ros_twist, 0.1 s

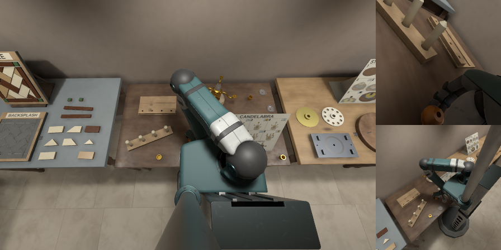R 266 155 32, 0 0 -100, 83 55 0, 28, tips 15 23 124, 24 66 126, 7 66 125. Base. Head 0 69. Camera -4 173 988, 36 0 -93, 0 -100 0

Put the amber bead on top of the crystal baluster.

twist: {linear: {x: 0.106, y: -0.019, z: 0.097}, angular: {x: 0.00, y: -0.01, z: -0.26}}
gripper: {position: 0.013}
thumb: {thumb_x: 0.010, thumb_y: 0.010, thumb_z: -0.002}
index: {index_x: -0.009, index_y: -0.017, index_z: -0.009}
middle: {middle_x: 0.000, middle_y: -0.012, middle_z: -0.008}
cmd_vel: {linear: {x: 0.000, y: 0.000}, angular: {z: 0.00}}
head: {pan: 0.00, tilt: 0.00}
